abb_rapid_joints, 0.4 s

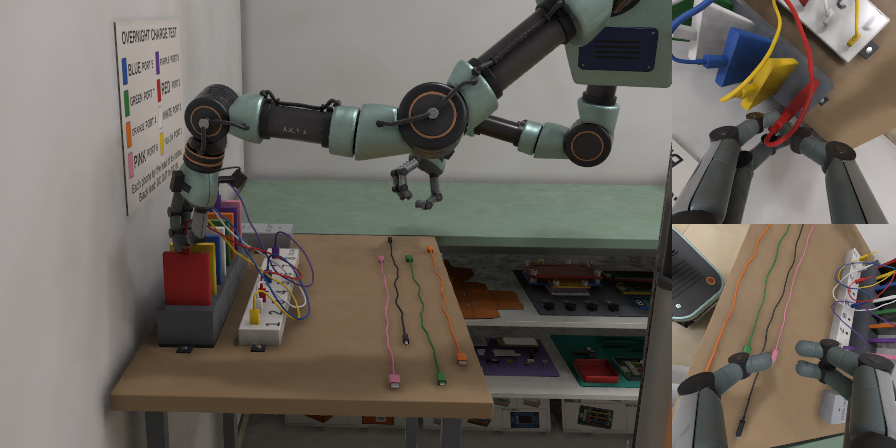R joints 0 5 104 43 -91 -43, 447 -122 997, 14 60 -78, 61 57 55, 22, tips 0 -20 130, 12 19 131, -12 19 131. L joints 38 26 55 33 -78 -49, 662 433 1037, 35 -13 -93, -76 53 -37, 0, tips 0 3 141, 12 -12 147, -12 4 143. Torso joints 909. Base. Camera -5 1410 1398, 36 -89 -27, -92 -38 1
T_ROB_R: MoveAbsJ [-0.4,5.4,103.6,42.5,-91.4,-42.9], vmax, fine, tool0;
T_ROB_R: g_MoveTo 22.4;
T_ROB_R: Set_thumb [0.0,-20.5,129.7];
T_ROB_R: Set_index [11.5,19.1,130.9];
T_ROB_R: Set_middle [-11.5,19.1,130.6];
T_ROB_L: MoveAbsJ [38.4,25.5,55.1,32.7,-77.7,-49.1], vmax, fine, tool0;
T_ROB_L: g_MoveTo 0.0;
T_ROB_L: Set_thumb [0.0,2.8,141.5];
T_ROB_L: Set_index [11.5,-11.8,147.2];
T_ROB_L: Set_middle [-11.5,3.6,143.1];
Set_torso [908.5];
Set_base [0.0,0.0,0.0];

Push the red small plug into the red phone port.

T_ROB_R: MoveAbsJ [-0.3,5.2,103.6,42.2,-91.6,-42.8], vmax, fine, tool0;
T_ROB_R: g_MoveTo 22.6;
T_ROB_R: Set_thumb [0.0,-20.2,129.7];
T_ROB_R: Set_index [11.5,18.9,131.0];
T_ROB_R: Set_middle [-11.5,18.8,130.5];
T_ROB_L: MoveAbsJ [38.3,25.2,53.6,32.4,-76.8,-49.6], vmax, fine, tool0;
T_ROB_L: g_MoveTo 0.5;
T_ROB_L: Set_thumb [0.0,-17.2,128.5];
T_ROB_L: Set_index [11.5,16.8,131.9];
T_ROB_L: Set_middle [-11.5,19.5,133.0];
